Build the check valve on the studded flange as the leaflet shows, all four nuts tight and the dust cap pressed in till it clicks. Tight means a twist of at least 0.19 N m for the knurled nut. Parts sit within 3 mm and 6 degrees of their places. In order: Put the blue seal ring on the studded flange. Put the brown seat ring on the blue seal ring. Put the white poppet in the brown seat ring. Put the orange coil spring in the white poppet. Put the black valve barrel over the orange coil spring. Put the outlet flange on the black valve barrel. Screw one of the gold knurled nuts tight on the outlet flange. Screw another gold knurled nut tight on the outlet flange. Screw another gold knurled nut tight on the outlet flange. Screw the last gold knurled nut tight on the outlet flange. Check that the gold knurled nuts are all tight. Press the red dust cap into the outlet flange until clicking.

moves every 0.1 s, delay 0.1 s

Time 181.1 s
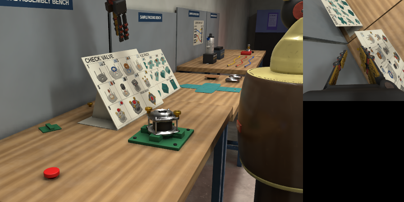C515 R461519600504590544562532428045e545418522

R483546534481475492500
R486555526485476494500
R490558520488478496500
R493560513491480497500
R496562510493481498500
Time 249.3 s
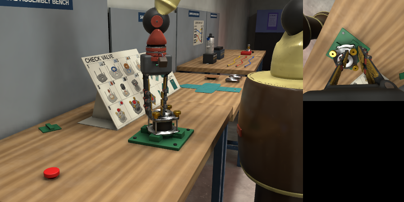C515 R503571478500600500416500445034e562415480

R501498501500443500500
R501498501500443500500
R501499501500443500500
R501499501500443500500
R502499501500443500500
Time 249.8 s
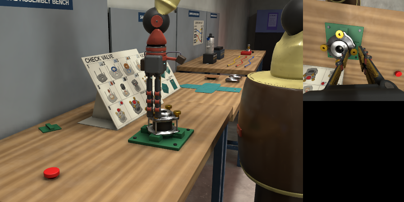C515 R503571478500600500505500400034e562415480

R501498501500443500500
R501498501500443500500
R501498501500443500500
R501499501500443500500
R501499501500443500500
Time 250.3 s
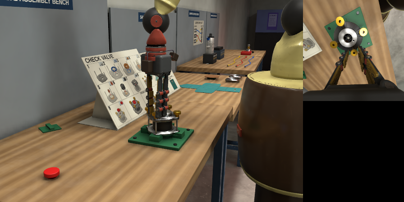C515 R503571478500600500588499453034e562415480

R501499501500443500500
R501498500500443501500
R502498500500443501500
R502498501500443500500
R501498501501443500500
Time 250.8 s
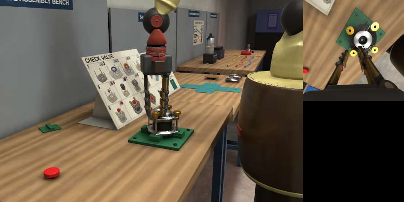C515 R503571478500600500590500543034e562415480

R501499501500443500500
R501499501500443500500
R501499501500446500466
R501498501500466500500
R502498501500487500500
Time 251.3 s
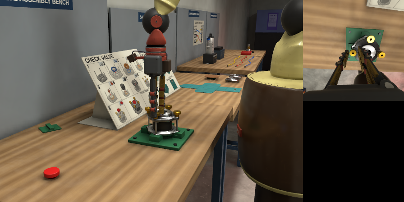C515 R503571478500600500521500598034e562415480

hold
hold
hold
hold
hold
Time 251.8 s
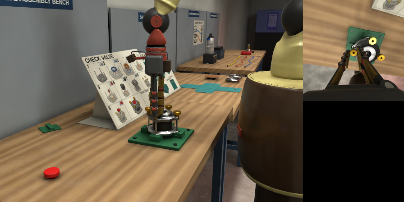C515 R503571477500600500519500598023e562415480

R501498503500504500500
R501498503500523500500
R501498503500544500500
R501498503500556501500
R501498503500558501500
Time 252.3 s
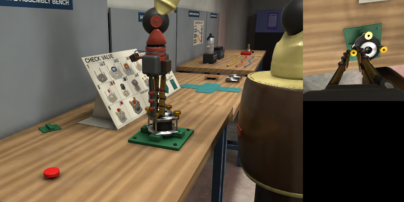C515 R503571477500600500573500568023e562415480

R501498503500558500500
R501498502500558500500
R501498502500559500500
R501498502500559500500
R501498502500558500500
